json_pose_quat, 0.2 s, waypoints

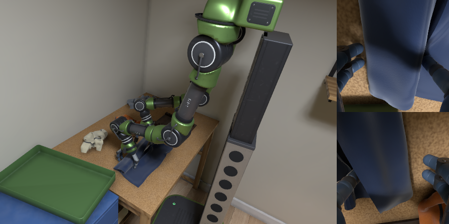R 408 -54 41, 9 -1 -100, 99 -14 9, 83, tips 0 -51 145, 12 49 147, -12 49 146. L 408 152 21, 5 -1 -100, -99 14 -5, 81, tips 0 50 146, 12 -48 147, -12 -49 147. Base. Camera -36 956 939, 25 -81 -52, -92 -37 13
{"right": {"position": [0.408, -0.054, 0.041], "rotation": [0.035, 0.753, 0.656, 0.032], "gripper": 0.083, "thumb": [0.000, -0.051, 0.145], "index": [0.012, 0.049, 0.147], "middle": [-0.012, 0.049, 0.146]}, "left": {"position": [0.408, 0.152, 0.021], "rotation": [0.016, -0.657, 0.754, -0.022], "gripper": 0.081, "thumb": [0.000, 0.050, 0.146], "index": [0.012, -0.048, 0.147], "middle": [-0.012, -0.049, 0.147]}, "base": [0.000, 0.000, 0.000]}

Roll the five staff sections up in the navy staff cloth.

{"right": {"gripper": 0.086, "thumb": [0.000, -0.053, 0.145], "index": [0.012, 0.052, 0.147], "middle": [-0.012, 0.052, 0.146]}, "left": {"position": [0.409, 0.152, 0.020], "rotation": [0.019, -0.657, 0.753, -0.025], "gripper": 0.084, "thumb": [0.000, 0.051, 0.146], "index": [0.012, -0.052, 0.147], "middle": [-0.012, -0.053, 0.147]}}
